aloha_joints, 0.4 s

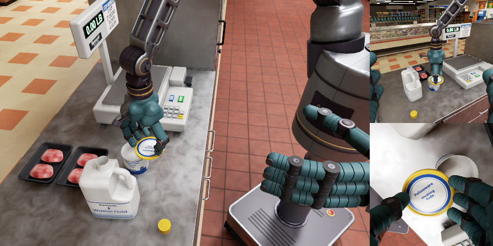R joints 19 54 5 85 142 -41 -89, 740 -361 181, 0 0 -100, 21 -98 0, 86, tips 0 -58 232, 37 45 235, 0 56 235, -37 46 235. L joints 32 37 1 118 70 73 -72, 617 122 515, 30 -95 -7, -95 -30 -3, 202, tips 0 120 232, 37 -117 234, 0 -117 234, -37 -117 234. Torso joints 418. Camera 1040 294 921, -44 -60 -67, -81 59 0
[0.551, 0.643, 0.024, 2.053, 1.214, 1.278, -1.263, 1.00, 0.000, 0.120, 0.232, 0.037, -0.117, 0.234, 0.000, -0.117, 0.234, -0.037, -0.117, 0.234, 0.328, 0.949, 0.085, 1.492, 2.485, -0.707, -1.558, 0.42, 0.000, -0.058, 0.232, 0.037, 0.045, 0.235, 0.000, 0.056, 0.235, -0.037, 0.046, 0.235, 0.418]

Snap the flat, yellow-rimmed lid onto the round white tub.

[0.551, 0.644, 0.025, 2.052, 1.214, 1.278, -1.262, 1.00, 0.000, 0.120, 0.232, 0.037, -0.117, 0.234, 0.000, -0.117, 0.234, -0.037, -0.117, 0.234, 0.419, 0.955, 0.108, 1.424, 2.500, -0.739, -1.684, 0.35, 0.000, -0.051, 0.231, 0.037, 0.038, 0.234, 0.000, 0.056, 0.235, -0.037, 0.042, 0.234, 0.419]
